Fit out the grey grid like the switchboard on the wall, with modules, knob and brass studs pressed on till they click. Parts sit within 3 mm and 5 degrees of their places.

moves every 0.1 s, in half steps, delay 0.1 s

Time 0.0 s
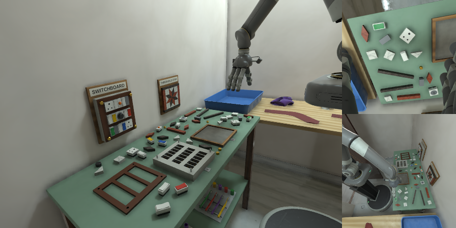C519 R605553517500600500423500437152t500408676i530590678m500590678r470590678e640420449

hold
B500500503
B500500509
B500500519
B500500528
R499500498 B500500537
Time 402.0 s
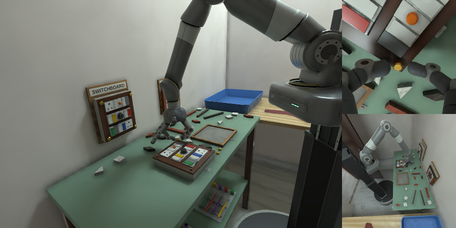C519 R503602452503600500401503510025t500475658i530624657m500523661r470624657e544449420

R502498504499500503500
Rt500501500
hold
Rt500504500m500495500
Rt500505500
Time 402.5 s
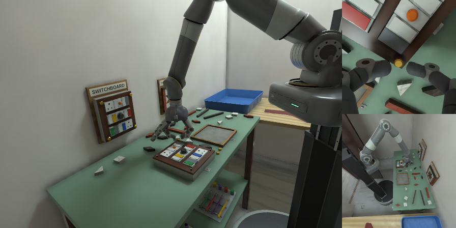C519 R503602452500600500401500510022t500476658i530624657m500521660r470624657e545448422

R500502500m500495500
R500504500t500504500m500494500
Rt500504500m500495500
R500504500m500495500
R500508500t500504499m500494499
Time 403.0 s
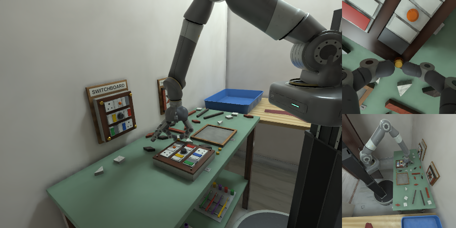C519 R503602452500600500401500510008t500482659i530624657m500513660r470624657e544449422

R502514499t500500499m500499499
R502522499t500502498i500498502m500494497r500499502
R502524499i500495504r500497503
R502522499i500494505m500494499r500495504
R502522499r500493506
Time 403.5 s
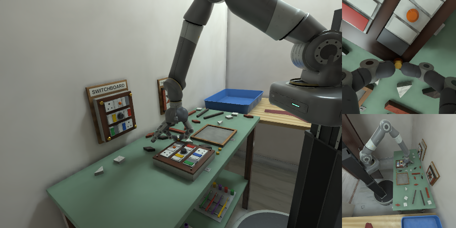C519 R503603452500600500401500510008t500482656i530621660m500513658r470623658e544449422

Ri500495504r500493505
hold
hold
R502514499t500502500i500499500m500497500r500501500
R502502499t500501500i500502498m500499500r500503498
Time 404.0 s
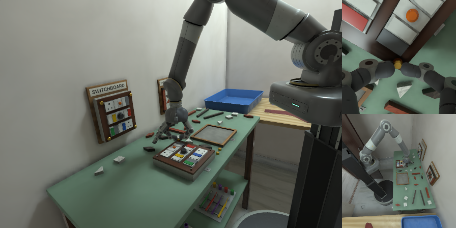C519 R503603452500600500401500510008t500481656i530615665m500513658r470615664e544450422

R502482499t500498500m500501500
R504460500500504500500t500497500m500503500
R514448497500520500500t500493501i500504497m500509501r500503497
R523452493500538500500t500495501i500505496m500509501r500505496
R533466490500556500500t500496501i500506496m500507501r500506496e518472460
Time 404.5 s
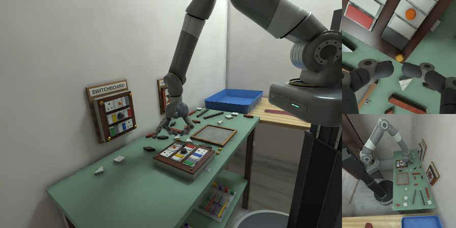C519 R505595452500600500402500521016t500478657i530619662m500517659r470618662e549442418

R540480491500566500500i500505496m500504501
R541490489501568497500r500502498
R542494490499570498500r500501499
R540496491500570500500
R542498490500570500500
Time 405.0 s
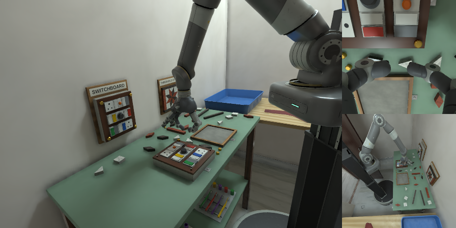C519 R516590449500600500434500575025t500475657i530624657m500523660r470624657e552437409

R544500490499570498500
R542500490499570498500
R539500490500568500500
R541500489502568499500
R542500490502568499500
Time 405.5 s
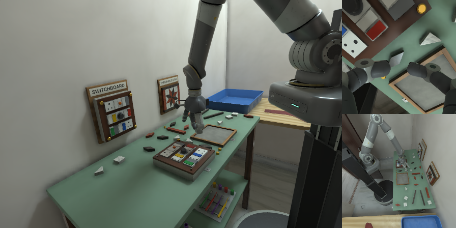C519 R528590446500600500497500600025t500475657i530624657m500523660r470625657e554436402

R541500489500570500500
R542500490500570500500
R542502490499570498500
R542502490499568498500
R542504490500568500500
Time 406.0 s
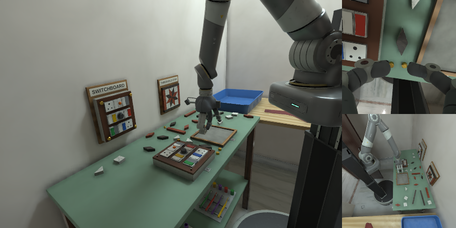C519 R540590443500600500561500579025t500475657i530624657m500523660r470625657e555435396

R540504491500568500500e496506478
R540506491500568500500
R535510490500562500500
R531514491500552500500
R522524496499536498500
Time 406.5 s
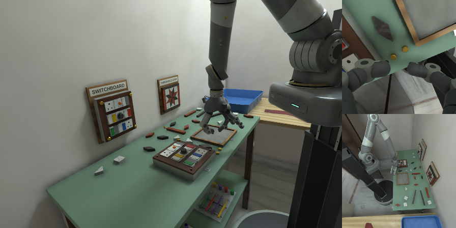C519 R550592441499600500596501528025t500475657i530624657m500523660r470625657e553437392

R514534497499520498500
R506530499500508500500
R502520499
R500510500
hold
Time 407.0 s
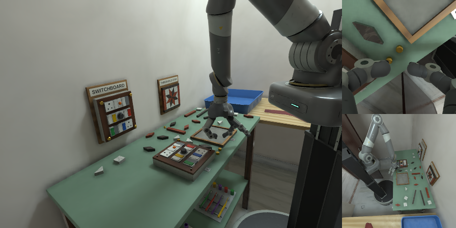C519 R553599440500600500599500514025t500475657i530624657m500523660r470625657e548442394

hold
hold
R500504500
R500512500
R502522499
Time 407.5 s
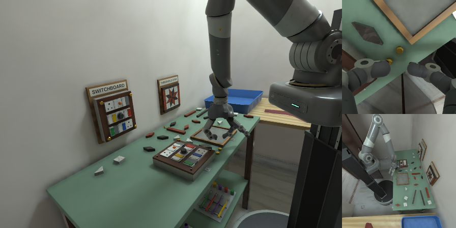C519 R553600440500600500599500514025t500475657i530624657m500523660r470625657e547444395

R502532499
R503542501
R503548501
R501544502
R500536500
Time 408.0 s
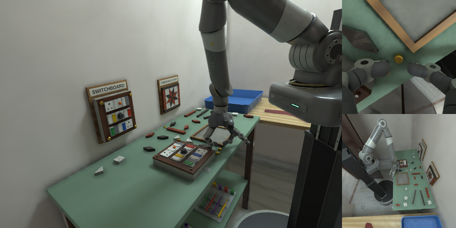C519 R553612440500600500599500514025t500475657i530624657m500523660r470625657e538455397

R502524499
R500514500
R500506500
hold
R500500500
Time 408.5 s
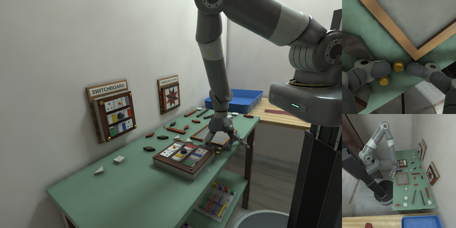C519 R553615440500600500599500514025t500475657i530624657m500523660r470625657e535460396

hold
Rt500505500m500496500
hold
R500502500m500495500
Rt500503500m500495500
R500504500t500503501
Rm500496501
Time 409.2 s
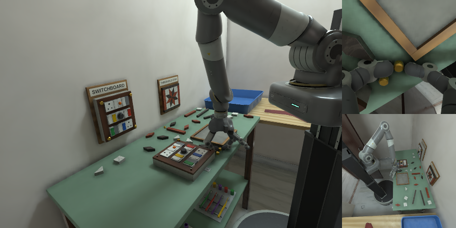C519 R553616440500600500599500514015t500480657i530624657m500517659r470625657e535460396

R500506500t500499500m500499500
Rt500501499i500497503m500496498r500496503
R500508500t500503498i500493506m500492496r500493506
Rt500505498m500491496r500493506
Rt500505498i500492506r500492506
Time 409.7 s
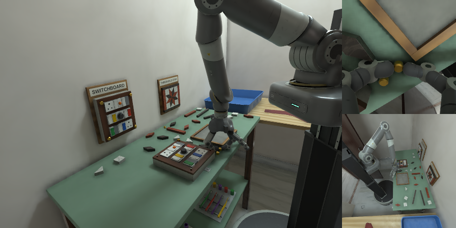C519 R553616440500600500599500514011t500480656i530621660m500515658r470620661e535460396

R500498500i500492506m500492497r500492506
R500486500r500492506
R498466501500500500500t500506498i500492506m500491497r500492505
R500448500i500492505r500492505
R495430498500494500500i500492505m500491496r500492505
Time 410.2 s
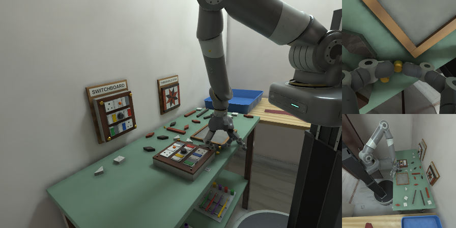C519 R553611440500600500599500514010t500481657i530613667m500514659r470608669e540452396

R482420495500486500500t500506498i500492505r500492505
R451434486499468498500i500492505r500492504
R423456480497448499500i500492505r500495502
R407480474497438499500
R405494475497436499500t500506497i500496502r500496501
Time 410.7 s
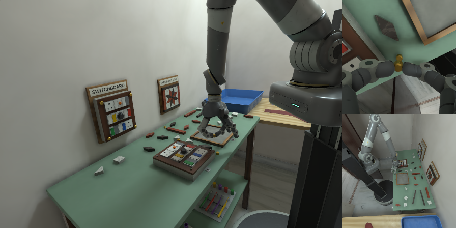C519 R541594437500600499590500543010t500481658i530601674m500514659r470598675e551439390

R405500475497436499500
R404500473496436502500
R405500475496436502500
R405500475496436502500i500498500
R405500475495436503500
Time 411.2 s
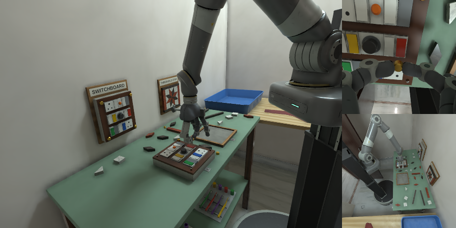C519 R514594430502600497548502588010t500481657i530598675m500514659r470594676e547445387

R407500474495438503500
R407500474495438504500i500499501
R410502475495438504500
R418506478497444504500
R429510482497452504500
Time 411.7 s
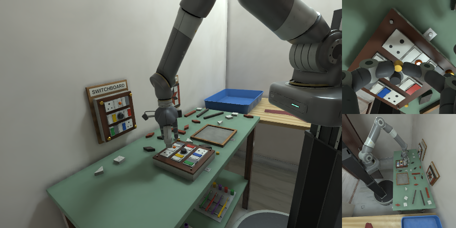C519 R489594423503600495489506599010t500481657i530595676m500514659r470594676e540452390

R448520485497466504500
R469530491499480503500
R485528496499490503500
R496520500
R501510502
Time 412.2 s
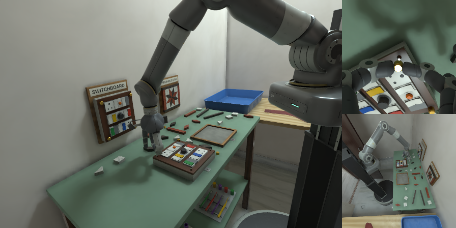C519 R478601420503600494465507594010t500481657i530595677m500514659r470594676e536460392

hold
hold
R499500498500500500500
R500500500
R500500500
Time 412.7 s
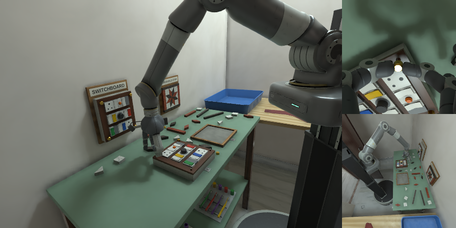C519 R478602420502600494466507594010t500481657i530595677m500514659r470594676e535460392

R500502500499500503500
R499506498498500505500
R499512498498500505500
R500518500
R500518500
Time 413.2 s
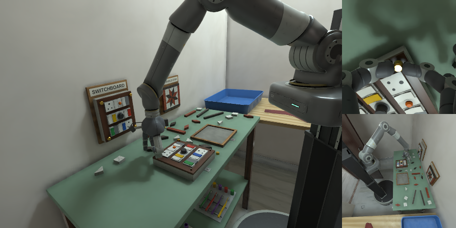C519 R478604420499600493465507594010t500481657i530595677m500514659r470594676e535460394

R500512500
R500508500
R500508500
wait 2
R500510500t500503499m500495498
Rt500500499m500499500
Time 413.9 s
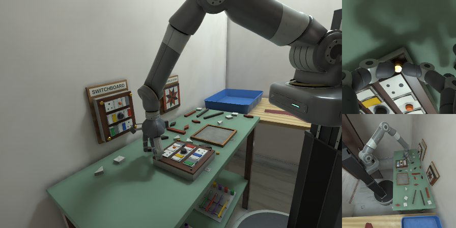C519 R478605420499600493465507594009t500482656i530595677m500514659r470594676e535461394

R500510500t500498500m500501500
Rt500497501m500503500
Rt500496501m500504500
Rt500492502i500508496m500509501r500509496
Rt500491502i500517491m500511502r500519490
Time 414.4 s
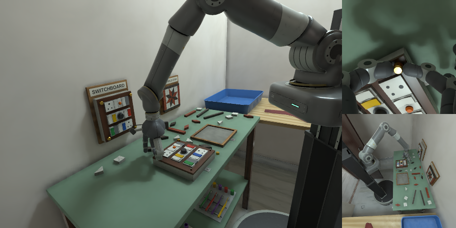C519 R478606420499600493465507594014t500479656i530595677m500516658r470594676e534461394

Rt500494502i500522486m500511503r500518490
Rt500498501i500519487m500510503r500516490
Rt500504501i500515488m500502503r500516488
Rt500510498i500507494m500494499r500509493
R501502502t500516494i500499501m500482493r500499501
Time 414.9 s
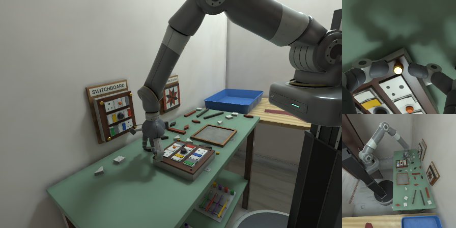C519 R478606420499600493465506594026t500474658i530621660m500523658r470620661e534461394

Rt500520490i500492506m500473485r500492506
R500498500t500515492m500479488
Rt500511495i500492506m500485493r500492506
Rt500507498i500492505m500489496r500492505
R501494502t500504499i500492505m500494498r500492505
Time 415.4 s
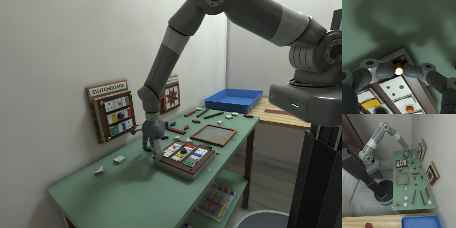C519 R478606419499600493465507594009t500483656i530613666m500516657r470613666e534461394

R501490502t500501500i500492505m500499500r500492505
R501486502503500501500t500497501i500492505m500505502r500492505e505494484
R500482500506500499500i500492504r500493504e508492471
R501486497510500497500t500500501i500503498m500501502r500504498
R502494499510500497500t500495501i500522484m500502501r500523484
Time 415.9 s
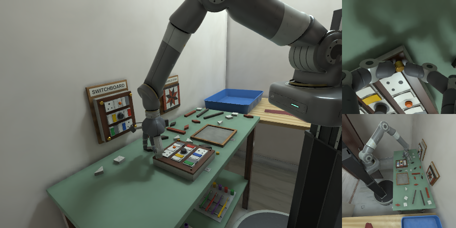C519 R478602420499600496465504594015t500481657i530601673m500520659r470601673e536459389

R503498501506500499500t500496501i500520487
Ri500517488r500514490
R500500500r500506495
Rt500499500
R500498500t500497500m500502500
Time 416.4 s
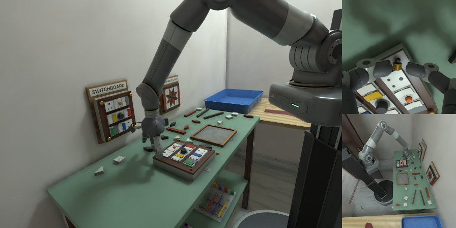C519 R478602420500600500465500594020t500477658i530624658m500521660r470624658e536460387

R500490500i500502498
R500480500t500498500i500502498m500502500
R500468500
R503454501
R503438501
